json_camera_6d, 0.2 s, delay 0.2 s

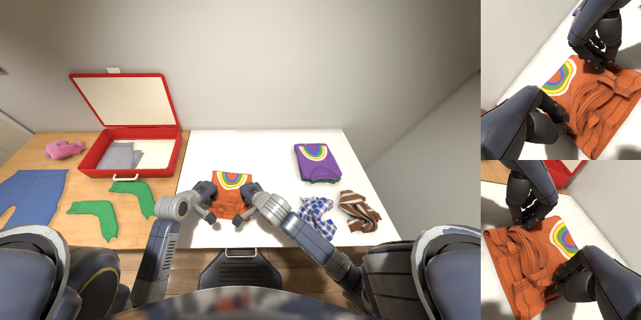R 25 167 660, -2 54 84, -45 -76 47, 0, tips 16 39 126, 22 54 127, 3 53 126, -12 47 122, -28 49 109. L -116 163 662, 3 54 84, -45 76 -47, 0, tips 15 -41 124, 22 -52 126, 7 -46 124, -12 -47 122, -28 -49 109. Base. Head 0 54. Camera 1430, 0 -58 -81
{"right": {"position": [0.025, 0.167, 0.660], "rotation": [-0.892, 0.369, -0.261, -0.451, -0.756, 0.475], "gripper": 0.000, "thumb": [0.016, 0.039, 0.126], "index": [0.022, 0.054, 0.127], "middle": [0.003, 0.053, 0.126], "ring": [-0.012, 0.047, 0.122], "little": [-0.028, 0.049, 0.109]}, "left": {"position": [-0.116, 0.163, 0.662], "rotation": [0.892, 0.366, -0.264, -0.451, 0.756, -0.475], "gripper": 0.000, "thumb": [0.015, -0.041, 0.124], "index": [0.022, -0.052, 0.126], "middle": [0.007, -0.046, 0.124], "ring": [-0.012, -0.047, 0.122], "little": [-0.028, -0.049, 0.109]}, "base": [0.000, 0.000, 0.000], "head": [0.001, 0.950]}

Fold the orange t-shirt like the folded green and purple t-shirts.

{"right": {"position": [0.024, 0.164, 0.646], "rotation": [-0.892, 0.368, -0.262, -0.449, -0.781, 0.435], "gripper": 0.000, "thumb": [0.020, 0.081, 0.103], "index": [0.019, 0.029, 0.115], "middle": [0.005, 0.041, 0.119], "ring": [-0.013, 0.047, 0.122], "little": [-0.028, 0.049, 0.109]}, "left": {"position": [-0.117, 0.159, 0.649], "rotation": [0.891, 0.371, -0.262, -0.451, 0.782, -0.430], "gripper": 0.000, "thumb": [0.020, -0.079, 0.103], "index": [0.018, -0.028, 0.114], "middle": [0.005, -0.039, 0.120], "ring": [-0.012, -0.048, 0.122], "little": [-0.028, -0.049, 0.109]}, "base": [0.000, 0.000, 0.000], "head": [0.003, 0.950]}
